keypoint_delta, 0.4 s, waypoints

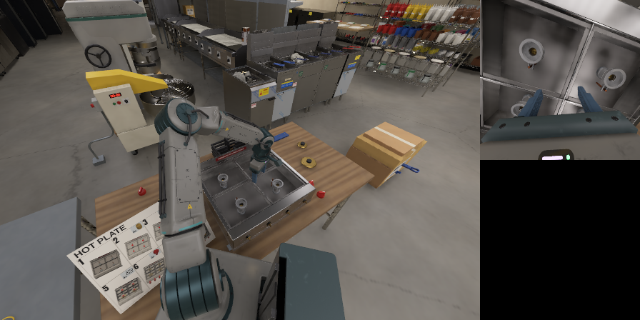R 91 664 575, 0 100 1, -58 1 -82, 70. Base. Head -78 44. Camera 859, 0 70 72, 100 0 0

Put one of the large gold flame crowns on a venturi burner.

R382500499464500509537499487 B500500500
